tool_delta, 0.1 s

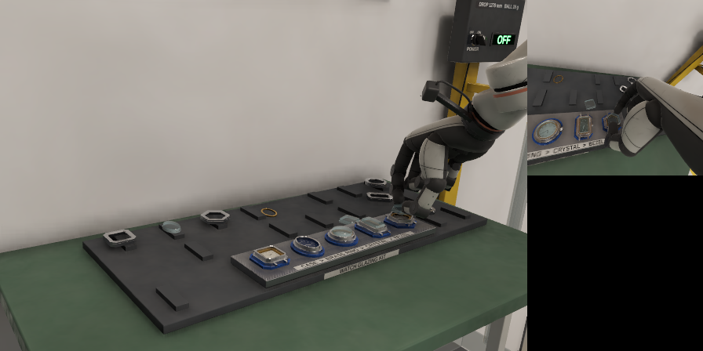R 252 321 864, -27 96 -3, -11 0 99, 11, tips 24 43 155, 25 88 157, 9 64 89, -15 61 79, -31 59 72. Base. Camera 370, 2 30 95, 100 -5 0

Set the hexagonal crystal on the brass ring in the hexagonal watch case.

R500501501501500500489t501509497i501491496m500500500l501500500 B500500500
